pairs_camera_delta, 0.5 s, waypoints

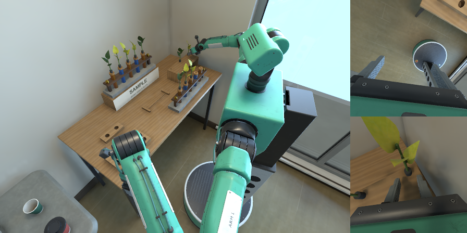R 146 -587 1686, -43 5 90, 80 -45 41, 38. L -125 217 648, 0 66 75, 35 -70 62, 110. Base. Camera 1852, 0 -66 -75

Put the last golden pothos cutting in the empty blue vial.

R: position x=-18 y=-10 z=+26 rotation rx=+0.1 ry=+0.5 rz=+0.4 | L: position x=+0 y=+0 z=+0 rotation rx=+0.1 ry=+0.1 rz=-0.1 | base forward=+0 left=+0 turn_left=+0.0
